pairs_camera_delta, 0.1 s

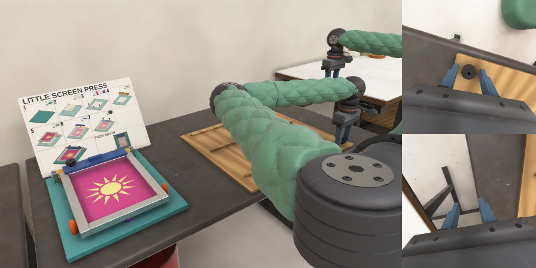R 619 -239 1381, 5 89 44, -85 27 -45, 44. L 555 21 1136, 5 90 44, -82 29 -50, 48. Base. Camera 1322, -5 -89 -45

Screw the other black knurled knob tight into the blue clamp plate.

R: position x=+0 y=+0 z=+0 | L: position x=+0 y=+0 z=+0 rotation rx=-0.1 ry=+0.4 rz=+0.3 grip=-40 | base forward=+0 left=+0 turn_left=+0.0
